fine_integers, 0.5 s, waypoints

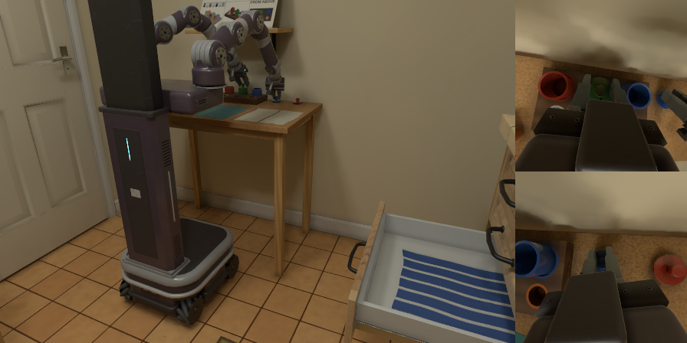R 690 -191 811, 61 17 -77, 25 -97 -1, 19. L 681 4 870, 65 0 -76, -1 -100 0, 38. Base. Camera -1068 -939 1167, 83 41 -38, 44 -90 -2
69018,-19084,81062,-28482,-3542,-10216,1878,68133,449,86975,29469,-135,10876,3778,0,0,0

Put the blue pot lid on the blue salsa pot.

68849,-19099,83573,-28440,-3661,-10174,1505,65958,535,90046,29458,-135,10896,3778,-7,-7,0
